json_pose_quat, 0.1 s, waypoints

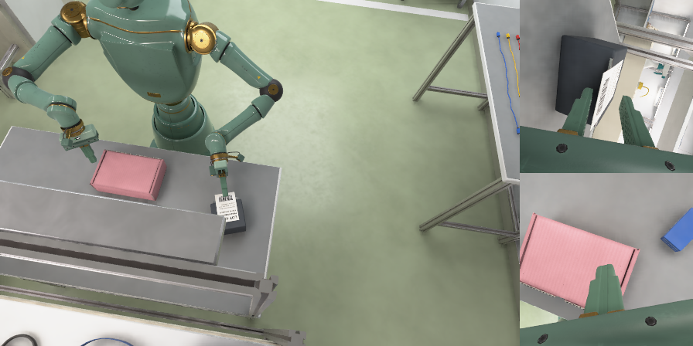R 548 -80 184, 36 23 -91, 52 -85 -1, 0. L 563 403 85, 90 32 -30, 28 10 96, 35. Base. Camera 1007 561 1272, -42 -3 -91, -16 99 4
{"right": {"position": [0.548, -0.080, 0.184], "rotation": [0.063, -0.940, -0.262, -0.208], "gripper": 0.000}, "left": {"position": [0.563, 0.403, 0.085], "rotation": [0.341, 0.462, 0.659, 0.485], "gripper": 0.035}, "base": [0.000, 0.000, 0.000]}

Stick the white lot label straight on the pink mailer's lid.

{"right": {"position": [0.548, -0.080, 0.185]}, "left": {"position": [0.566, 0.404, 0.085], "rotation": [0.342, 0.463, 0.659, 0.485]}, "base": [0.000, 0.000, 0.001]}
